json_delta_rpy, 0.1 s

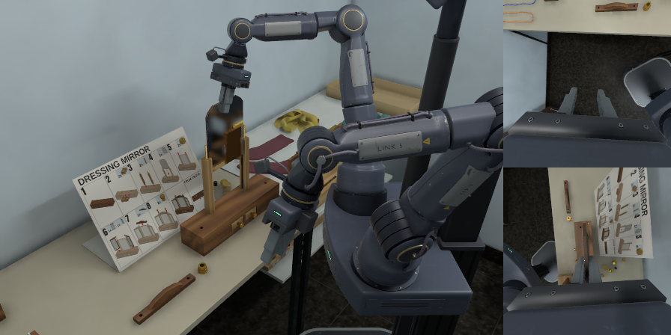R 466 -252 409, 22 26 -94, 76 -65 0, 6. L 347 321 375, 32 13 -94, -58 -76 -30, 38. Base. Camera 398 975 983, -1 -84 -54, -100 1 0

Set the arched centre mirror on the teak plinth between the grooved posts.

{"right": {"position": {"x": -0.2, "y": -0.3, "z": -18.7}, "rotation": {"roll": 0.1, "pitch": -0.1, "yaw": 0.0}, "grip": 0.00}}
